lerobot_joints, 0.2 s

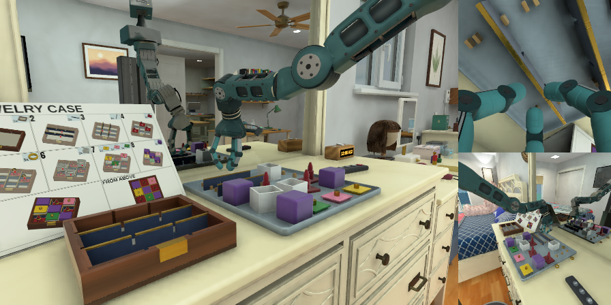R joints -14 49 44 -29 -80 -103, 643 110 70, -1 17 -98, -51 85 15, 22, tips 0 -19 152, 17 10 152, -17 10 152. Torso joints 845. Base. Camera -12 586 238, 79 -59 -15, -60 -80 -2
{"j1.pos": -13.9, "j2.pos": 49.0, "j3.pos": 43.8, "j4.pos": -29.0, "j5.pos": -79.9, "j6.pos": -103.4, "grip.pos": 15, "thumb_x.pos": 0.0, "thumb_y.pos": -19.4, "thumb_z.pos": 152.3, "index_x.pos": 17.1, "index_y.pos": 9.9, "index_z.pos": 152.1, "middle_x.pos": -16.5, "middle_y.pos": 9.6, "middle_z.pos": 152.3, "t1.pos": 845.0, "forward.pos": 0.0, "left.pos": 0.0, "turn_left.pos": 0.0}

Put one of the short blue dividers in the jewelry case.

{"j1.pos": -14.0, "j2.pos": 49.7, "j3.pos": 39.1, "j4.pos": -29.5, "j5.pos": -76.4, "j6.pos": -101.3, "grip.pos": 13, "thumb_x.pos": 0.0, "thumb_y.pos": -17.4, "thumb_z.pos": 152.3, "index_x.pos": 15.1, "index_y.pos": 8.9, "index_z.pos": 152.1, "middle_x.pos": -14.6, "middle_y.pos": 8.6, "middle_z.pos": 152.3, "t1.pos": 845.0, "forward.pos": 0.1, "left.pos": 0.0, "turn_left.pos": 0.0}
